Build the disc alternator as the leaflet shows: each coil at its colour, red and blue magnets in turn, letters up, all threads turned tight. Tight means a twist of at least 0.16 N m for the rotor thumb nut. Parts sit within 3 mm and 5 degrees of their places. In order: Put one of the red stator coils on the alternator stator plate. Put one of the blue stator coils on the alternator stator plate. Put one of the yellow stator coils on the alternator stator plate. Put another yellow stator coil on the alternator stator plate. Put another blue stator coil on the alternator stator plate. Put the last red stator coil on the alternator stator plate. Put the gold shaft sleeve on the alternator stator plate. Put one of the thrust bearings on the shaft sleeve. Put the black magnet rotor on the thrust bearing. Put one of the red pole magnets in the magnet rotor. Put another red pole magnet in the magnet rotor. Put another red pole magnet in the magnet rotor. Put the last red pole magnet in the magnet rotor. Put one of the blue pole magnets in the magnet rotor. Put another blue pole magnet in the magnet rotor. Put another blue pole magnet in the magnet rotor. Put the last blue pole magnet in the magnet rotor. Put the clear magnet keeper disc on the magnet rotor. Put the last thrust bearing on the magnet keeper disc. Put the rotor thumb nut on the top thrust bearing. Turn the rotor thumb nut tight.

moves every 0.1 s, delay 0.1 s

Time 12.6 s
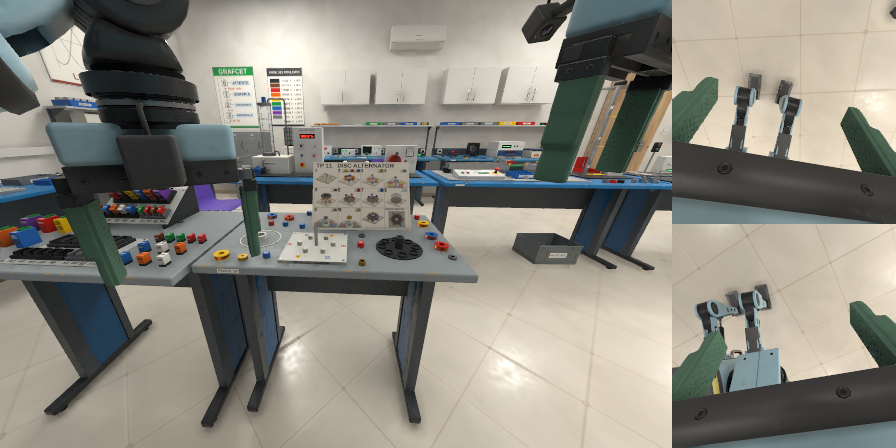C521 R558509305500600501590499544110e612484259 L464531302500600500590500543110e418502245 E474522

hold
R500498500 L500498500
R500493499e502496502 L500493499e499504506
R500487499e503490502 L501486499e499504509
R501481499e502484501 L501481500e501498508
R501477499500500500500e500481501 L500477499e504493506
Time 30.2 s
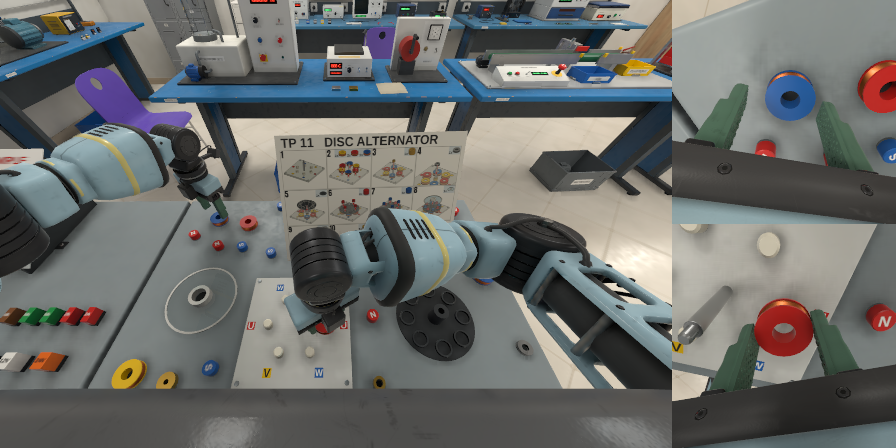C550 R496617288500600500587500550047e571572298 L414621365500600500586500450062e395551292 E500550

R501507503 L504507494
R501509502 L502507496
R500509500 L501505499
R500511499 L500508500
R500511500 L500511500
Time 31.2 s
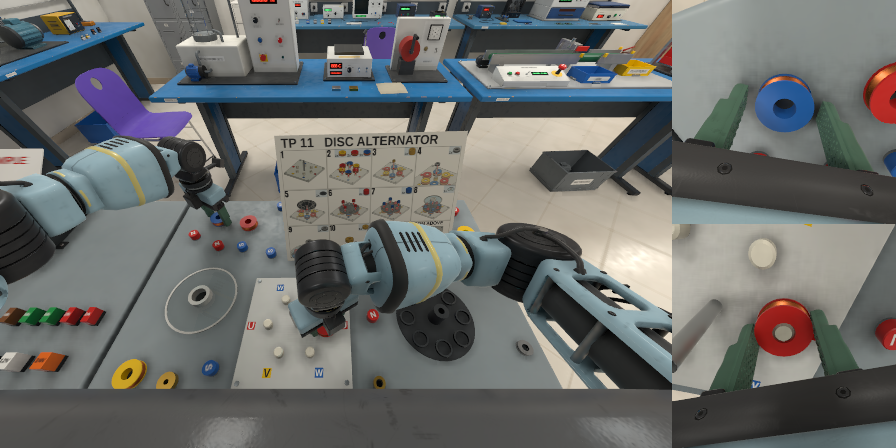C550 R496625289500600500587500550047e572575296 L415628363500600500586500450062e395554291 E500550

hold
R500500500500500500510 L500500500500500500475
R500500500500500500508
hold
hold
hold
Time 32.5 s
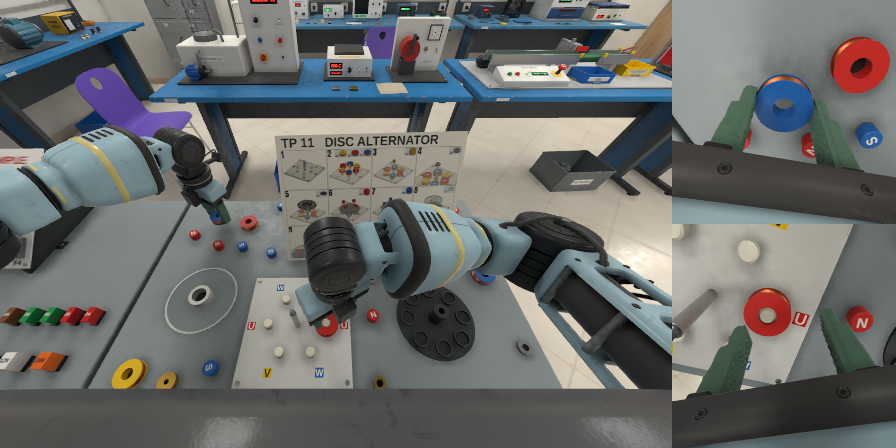C550 R502614292500600500586500551062e578570298 L422619356499600501586501450046e389549288 E500550

R553498525500492500500 L542497455e492496494
R553501526500492500500 L541498456e496498497
R553501525500491500500 L542497456499500499500e500498500
R553502524500491499500 L542497455e505499504
R554500525500491499500 L542496456e509499507
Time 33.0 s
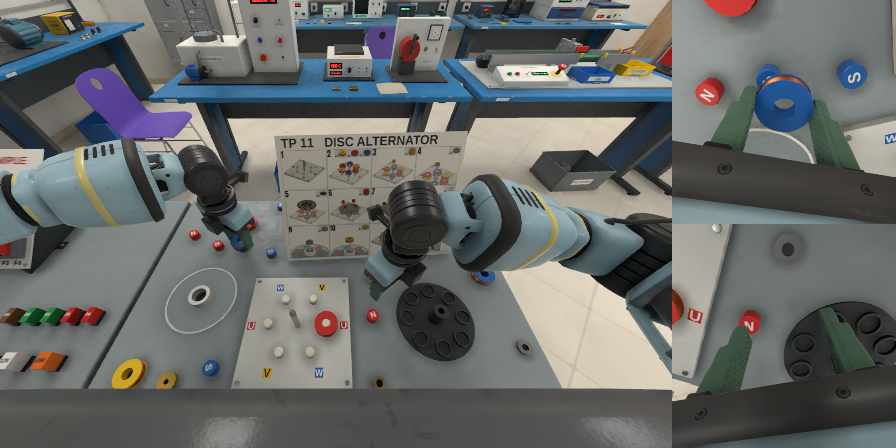C550 R530612305500600500578500563062e605564289 L444617332500600501586501450046e385546285 E500550

R553501525500492500500 L542498456e513501510
R553501525500492500500 L542498456e517502512
R553501526500491499500 L541498457e521503514
R552500527500491499500 L534501463e521504513
R551501529500491500500 L524507474
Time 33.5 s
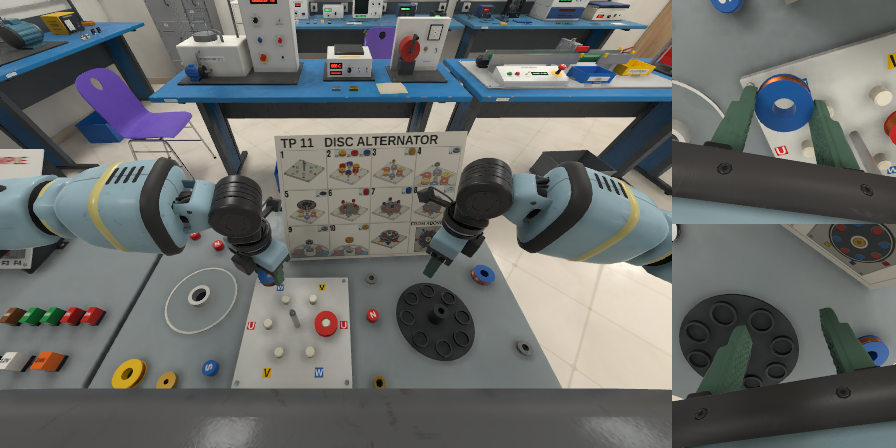C550 R560612319500600500566500575062e623559276 L467615309500600501586500450046e393547290 E500550

R548501534501491500500 L514507485
R544502539501491500500 L505504494
R538503543500492499500
R532507546500493499500e485498517
R522513538e484500517
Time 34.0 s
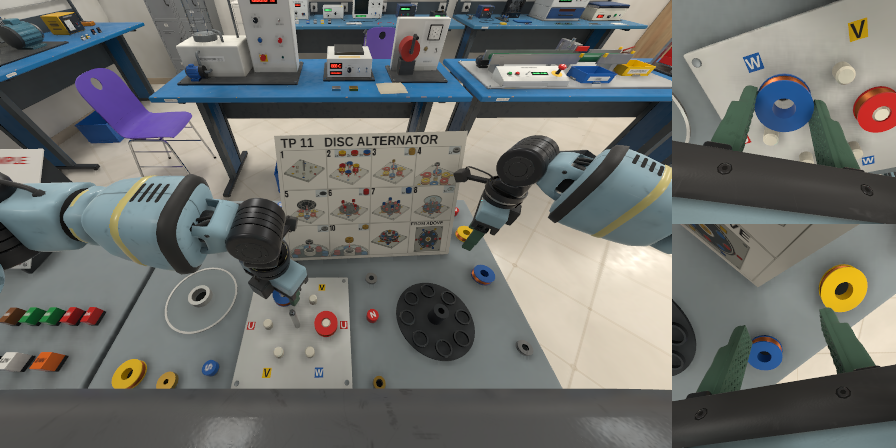C550 R585613338500600500554500584062e626557273 L473618301500600500586500450046e398549293 E500550

R512519523501498500500
R504518510
hold
R499502501500500499500
hold
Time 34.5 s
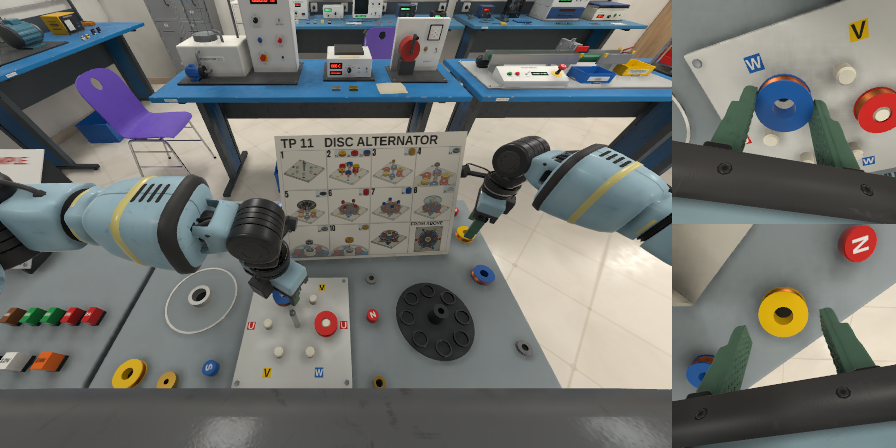C550 R592620349499600500550500587062e621558279 L473618301500600500586500450046e398549293 E500550

hold
R500508500 L500503499
R500516499 L499506499
R500517499 L499508499
R500513500 L499508500
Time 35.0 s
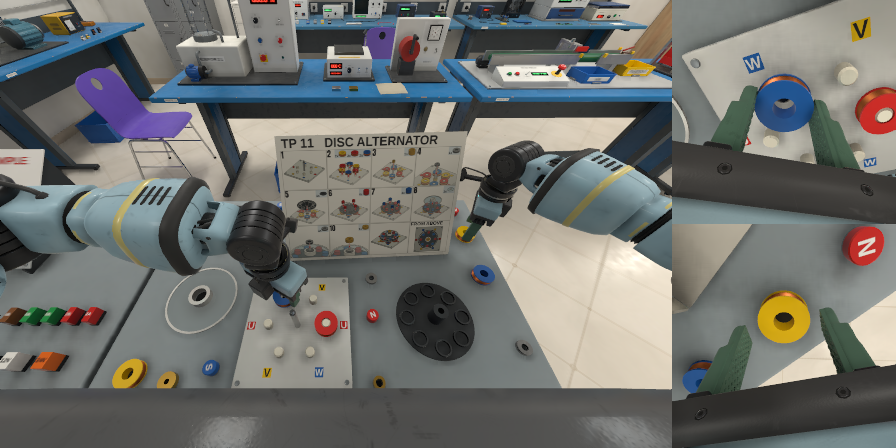C550 R592623349500600500550500587062e620560279 L473619301500600500586500450046e398550293 E500550

R500509500 L500510500
R500505500 L500511500
L500508500
L500505500
hold
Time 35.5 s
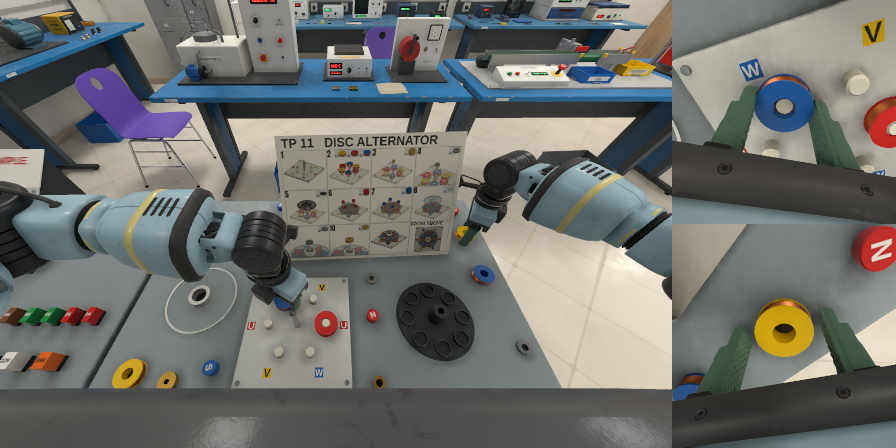C550 R592628349500600500550500587062e620562279 L473624301500600500586500450046e398553293 E500550

hold
hold
R500500500500500500475 L500500500500500500510
L500500500500500500508
hold
hold
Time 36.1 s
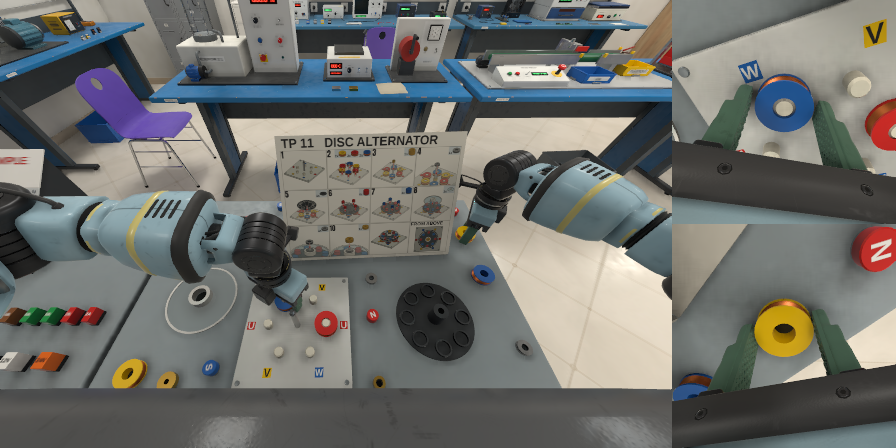C550 R592628349500600500550500587047e620562279 L473625301500600500586500450055e398553293 E500550

R500493498 L500493500
R500480493 L499480499
R500474479501501500500 L489471494500500500507
R499481458500504500500 L473471486e473480485
R490490447499506500500e527492469 L460480479498500501500
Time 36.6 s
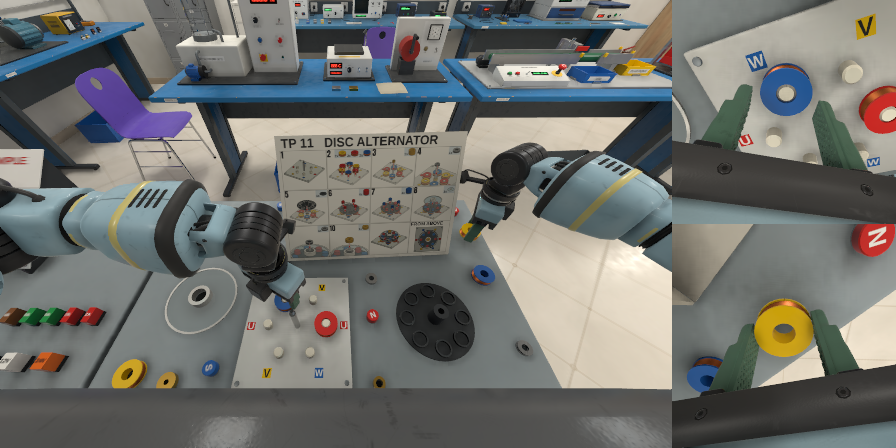C550 R591621345500600501550499586047e624559275 L471618300500600500586500450061e395549291 E500550

R475495449499507501500e518496477 L453493476497500502500
R460497459499508501500e505500493 L449501475496500502500
R449499469499508500500e493505509 L448505474495500503500
R442498479500508500500e483507521 L449504474496500503500
R440499484500508500500 L449504474496500503500
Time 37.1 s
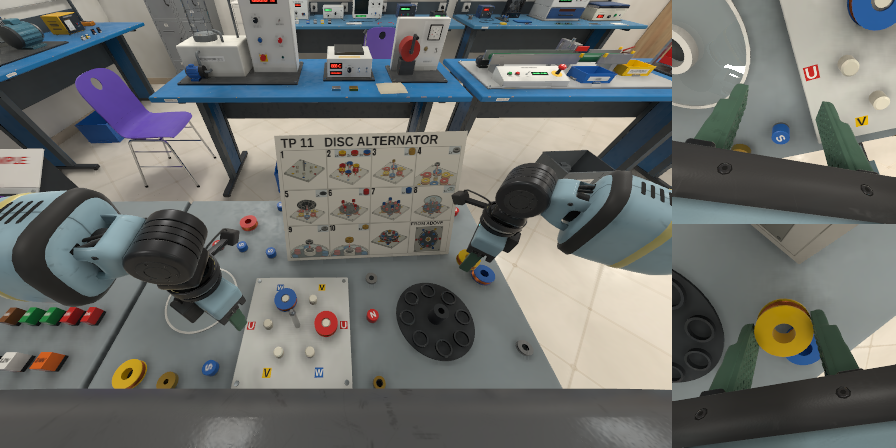C550 R576617321500600501562499579047e630558268 L446613287497600495586500450061e373545273 E500550

R440498486499508501500 L449504474496500502500
R440499486499507501500 L449505474496500502500
R440499487500507500500 L450505474496500503500
R441498487500508500500e458508529 L451506475496500503500
R441498487500508501500e455507527 L459508479497500502500
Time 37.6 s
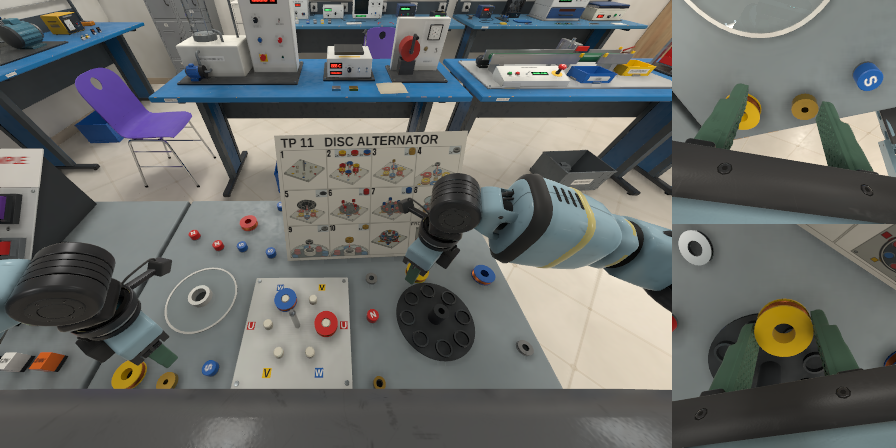C550 R543617314500600500572500569047e614564283 L418615273493599488586500450061e357545241 E500550

R441499487500508501500e452508525 L472511486
R441499487500508500500e448508522 L484509492499500501500
R441497488500508500500e446506518 L493504498
R441499487500508501500e445506514 L499501500
R442501486500508500500
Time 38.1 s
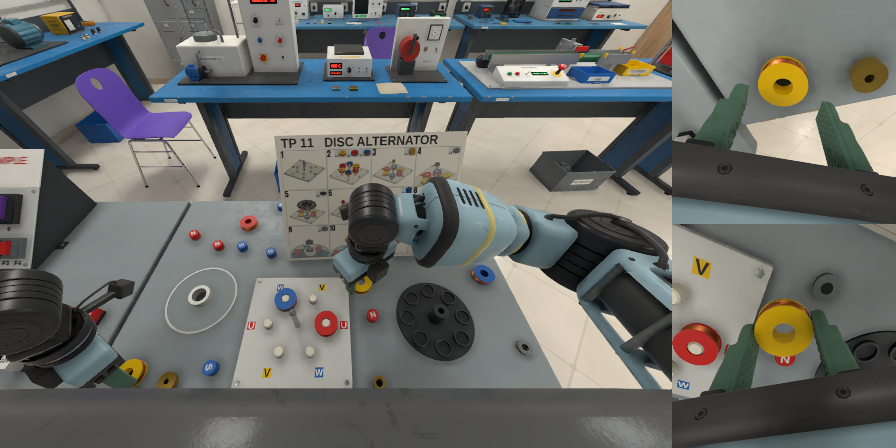C550 R511616307500600500582500557047e587568296 L404620266491598485586500450061e354545225 E500550

R451502488500506500500
R465506492
R481507496
R493504498
hold
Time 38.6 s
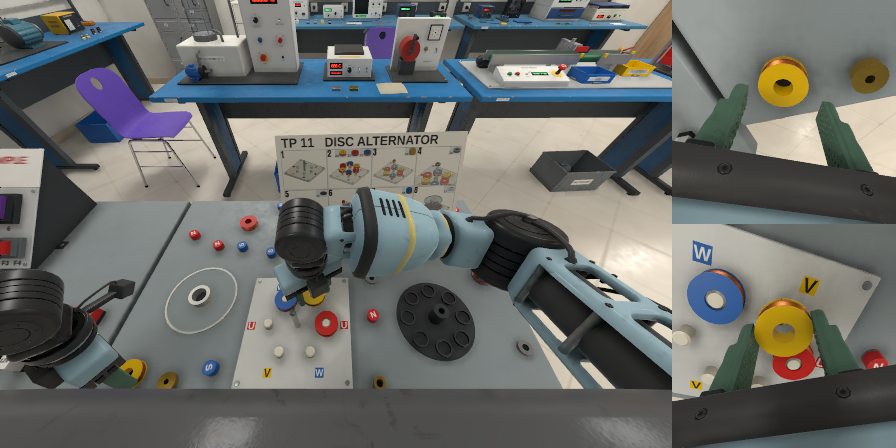C550 R489618302501600500587500550047e565571299 L405620266491598485586500449061e354545225 E500550

R500500500
hold
R500501500 L499505500
R500503500 L499513501
R500505501 L499516501
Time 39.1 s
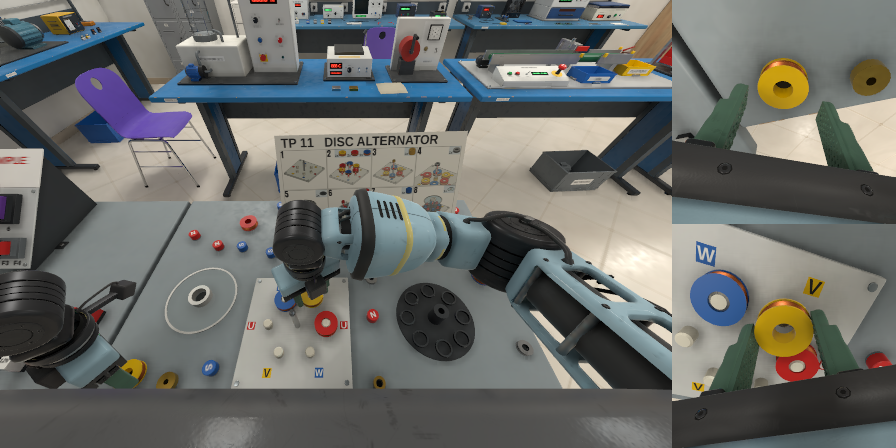C550 R488619302500600500587500550047e564571298 L404621266491598485586500450061e354545225 E500550

R500506501 L499515501
R500507500 L500511500
R501509500 L500507500
R500510500
R500507500
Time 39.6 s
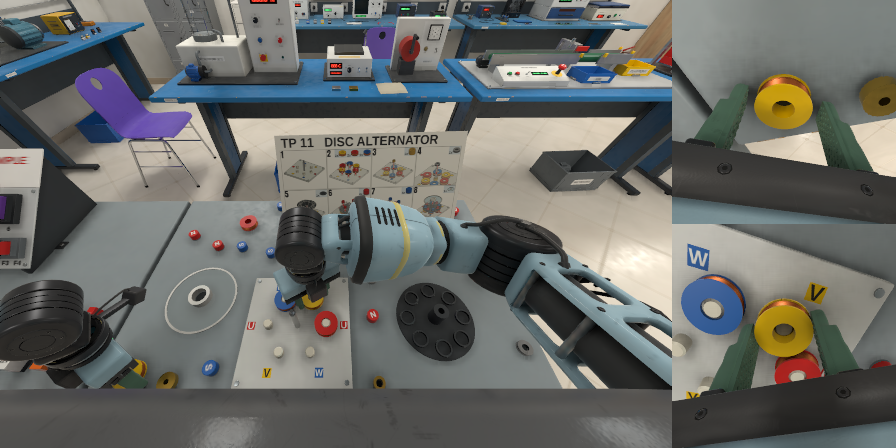C550 R488623302500600500587500550047e564573298 L404627267491598485586500450061e354546228 E500550

R500503500 L500500500
R500501500
hold
hold
R500500500500500500510 L500500500500500500475
R500500500500500500508
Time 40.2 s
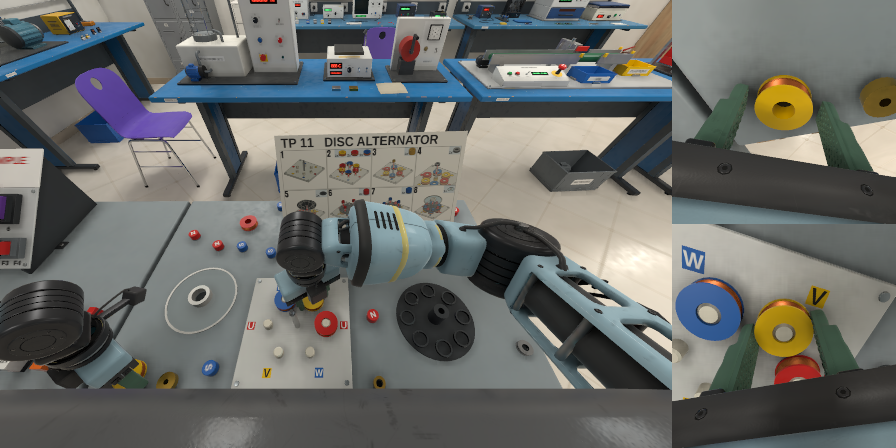C550 R488625302500600500587500550047e565574297 L404628267491598485586500450061e354546228 E500550

hold
hold
R501498500 L501498500
R504487500 L505487502
R511477500500500500507 L512476505
